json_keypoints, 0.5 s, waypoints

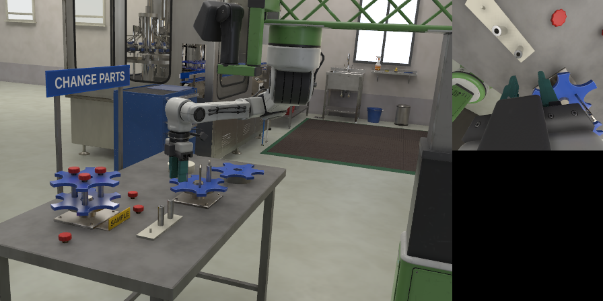R 700 -78 143, 0 1 -100, 86 -51 0, 40. Base. Camera 60 1253 604, 33 -91 -24, -94 -35 5
{"arm": {"points": [700.5, -78.8, 262.8, 674.4, -62.6, 142.9, 726.5, -93.2, 142.7]}, "base": [0.0, 0.0, 0.000]}

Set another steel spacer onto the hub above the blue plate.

{"arm": {"points": [704.6, -35.6, 220.2, 678.3, -19.8, 100.4, 730.4, -50.4, 100.1]}}
